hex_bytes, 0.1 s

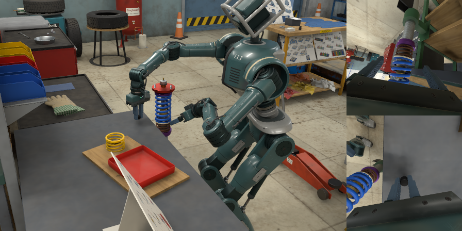R -154 751 1542, -1 100 1, -68 0 -74, 20. L 45 798 1615, -61 59 53, -65 0 -76, 105. Base. Camera 1602, 1 43 90, 100 -2 0

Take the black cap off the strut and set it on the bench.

80080083A800800800E7D8008008008008008000BA800800800
